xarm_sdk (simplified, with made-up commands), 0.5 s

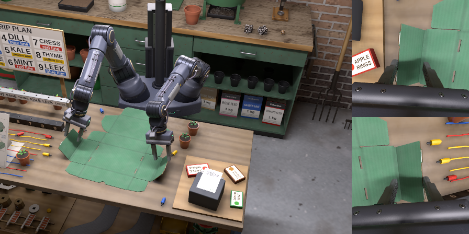R 528 -410 887, 17 -29 -94, -34 -91 22, 52. L 673 -9 889, 32 11 -94, -32 -92 -22, 52. Base. Camera 1892 -64 2160, -76 7 -65, 6 100 4
right.set_servo_cartesian([528.4, -409.6, 887.5, 166.7, -14.8, -16.8])
right.set_gripper_position(402)
left.set_servo_cartesian([673.3, -8.6, 888.9, -166.6, -15.2, -22.8])
left.set_gripper_position(399)
base.move(0.0, 0.0, 0.0)

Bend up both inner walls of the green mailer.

right.set_servo_cartesian([543.0, -367.2, 894.2, 167.9, -16.2, -16.5])
right.set_gripper_position(388)
left.set_servo_cartesian([658.1, -49.4, 894.9, -167.9, -16.5, -22.9])
left.set_gripper_position(387)
